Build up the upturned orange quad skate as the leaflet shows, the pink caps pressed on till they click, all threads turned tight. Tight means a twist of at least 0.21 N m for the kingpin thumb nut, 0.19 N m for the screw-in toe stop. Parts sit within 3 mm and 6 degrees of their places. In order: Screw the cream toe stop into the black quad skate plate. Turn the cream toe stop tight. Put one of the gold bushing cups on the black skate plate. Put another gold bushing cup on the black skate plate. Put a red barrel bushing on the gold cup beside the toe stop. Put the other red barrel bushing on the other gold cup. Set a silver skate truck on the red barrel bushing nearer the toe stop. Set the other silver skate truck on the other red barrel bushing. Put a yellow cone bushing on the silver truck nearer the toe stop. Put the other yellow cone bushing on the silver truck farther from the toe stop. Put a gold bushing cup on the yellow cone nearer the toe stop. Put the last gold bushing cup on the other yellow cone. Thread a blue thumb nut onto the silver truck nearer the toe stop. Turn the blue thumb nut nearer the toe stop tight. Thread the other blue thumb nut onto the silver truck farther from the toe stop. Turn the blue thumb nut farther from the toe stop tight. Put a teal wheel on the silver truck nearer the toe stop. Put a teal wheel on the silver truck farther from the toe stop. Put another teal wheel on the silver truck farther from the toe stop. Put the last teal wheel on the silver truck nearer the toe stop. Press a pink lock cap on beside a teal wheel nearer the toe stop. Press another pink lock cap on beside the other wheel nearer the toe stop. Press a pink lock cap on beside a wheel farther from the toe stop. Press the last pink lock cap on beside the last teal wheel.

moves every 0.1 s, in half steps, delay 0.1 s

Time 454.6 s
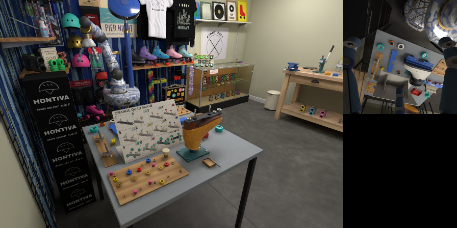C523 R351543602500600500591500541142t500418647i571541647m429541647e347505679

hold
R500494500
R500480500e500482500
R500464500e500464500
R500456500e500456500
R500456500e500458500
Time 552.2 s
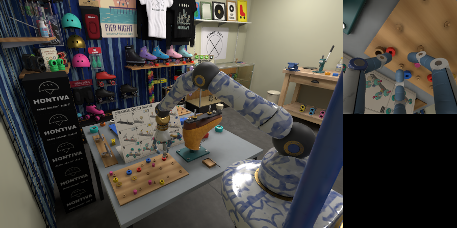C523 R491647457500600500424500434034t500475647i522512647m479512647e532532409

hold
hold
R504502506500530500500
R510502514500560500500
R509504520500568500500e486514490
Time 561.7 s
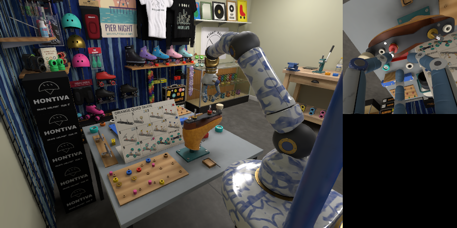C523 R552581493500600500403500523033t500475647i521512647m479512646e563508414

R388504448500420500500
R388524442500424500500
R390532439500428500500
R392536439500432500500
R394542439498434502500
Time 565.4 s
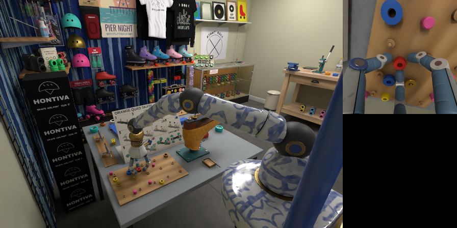C523 R460659439500600500541500409033t500476647i521512647m479512646e521554406

Rt500505500i495497500m504497500
Rt500505500i494497499m504497500
Rt500501500m502499500
R498504500i494497499m500500499
Rt500503499i497498499m503497499
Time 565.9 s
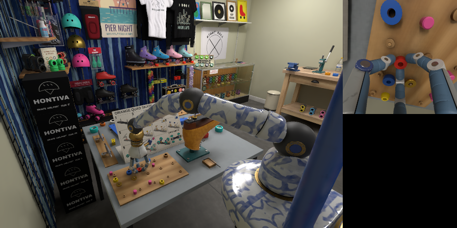C523 R460659439500600500541500409022t500482647i517510647m484510647e521554406

Rt500507498i493496497m508495497
Rt500510496i490494495m512493495
R500492500t500510496i488493494m512492494
R500474500500502500500
R508446506500508500500e508458490
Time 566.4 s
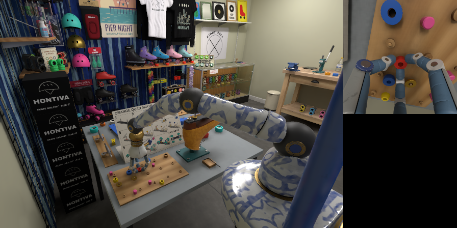C523 R460659439500600500541500409020t500483647i517509647m485510647e521554406

R523420517500520500500
R541404531500530500500
R557398544500536498500
R570398552500540498500
R576402554500540498500
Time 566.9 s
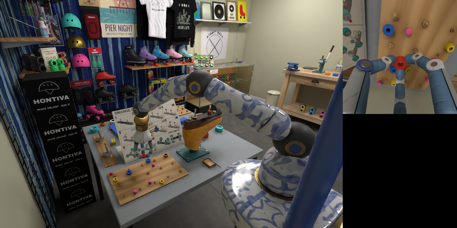C523 R468638445499600500521500402020t500483647i516509647m484509647e527536405

R580404555500540498500
R582406555498542498500
R584408555498542498500e550446496
R586410553500542498500
R586410553500542498500
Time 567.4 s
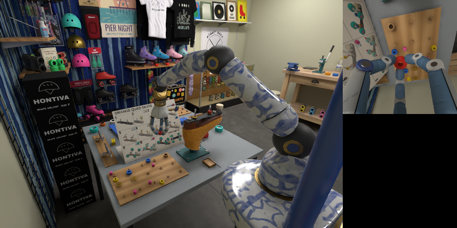C523 R490612459499600500483500402020t500483647i516509647m484509647e542517405

R590412553500542498500
R592416553500544498500
R594418551498546498500
R596424551498548498500
R598432551500552498500
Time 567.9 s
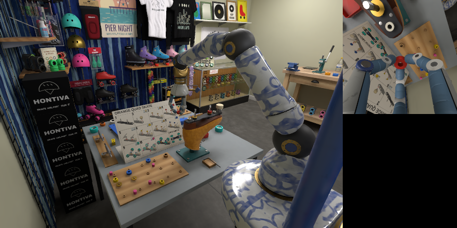C523 R515588472499600500444500417020t500484647i516509647m484509647e556506404

R583458539500548498500e520492503
R559496526500540498500
R530516515500526498500
R512510508500512498500
hold
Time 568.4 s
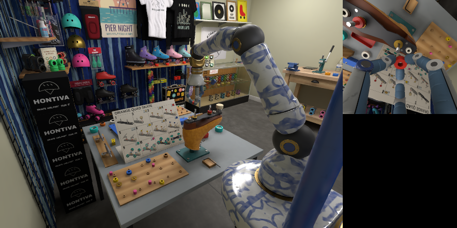C523 R534581480500600500417500444020t500484647i516509647m484509647e562504405

hold
hold
R506516498
R510532498
R508530500
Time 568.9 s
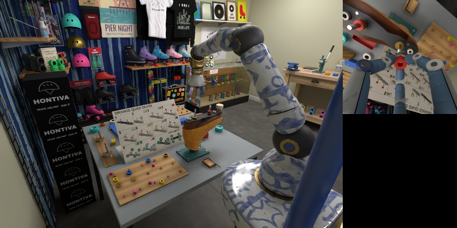C523 R535582480500600500416500446020t500484647i516509647m484509647e561504405

R502520500
R498512500
R496510502
R496508502
R498506502
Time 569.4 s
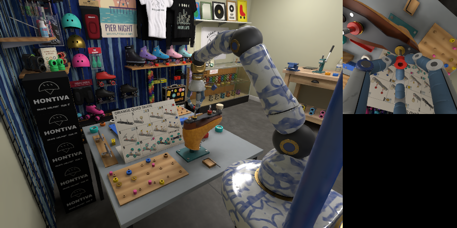C523 R536588480500600500416500445020t500484647i516509647m484509647e561505406

R500506500
hold
R500502500
hold
hold
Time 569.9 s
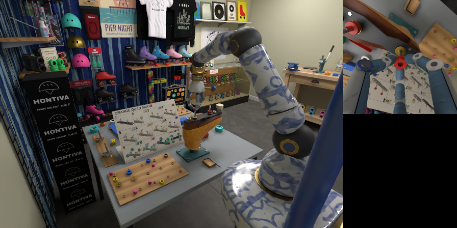C523 R535590481500600500416500445020t500483647i516509647m484509647e560505407

hold
R500512500
R500526500
R500530500
R500530500
R500530500
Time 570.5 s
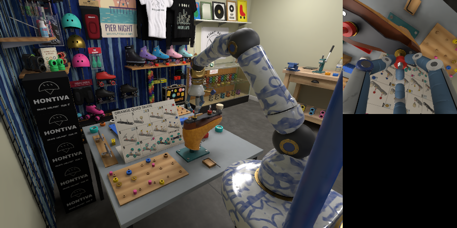C523 R535595481500600500416500445020t500483647i516509647m485509647e560506408

R500528500
R500520500t500508496i491496496m509492495
R500510500
hold
hold
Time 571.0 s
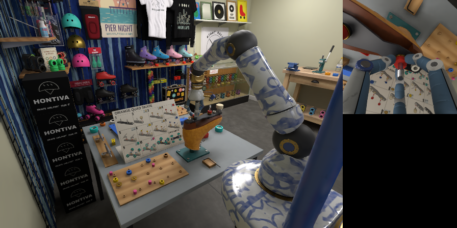C523 R535600481500600500416500445020t500483647i516510647m484509647e559507409

R500502500t500506497i494496497m507495496
Rt500502499i498499499m503498499
Rt500499500i501500500m499500500
R500498500t500499500i501501500m499501500
R500484500t500498500i501501500m498501500
R500468500t500498500i502501500m498501500
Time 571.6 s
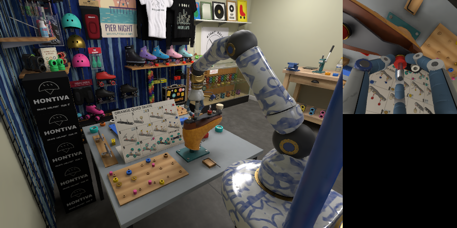C523 R535600481500600500416500445023t500481647i518510647m483510647e559507409

R502450500t500494500i505503500m495502500
R502436500t500489500i509505500m491505500
R500426500
R500424500i505503500e508488488
R500442500e504492490
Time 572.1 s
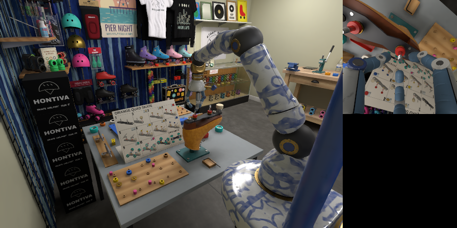C523 R535586481500600500416500445041t500471647i525514647m475514647e562504406

R500466500e502498496
R500486500
hold
hold
hold
hold
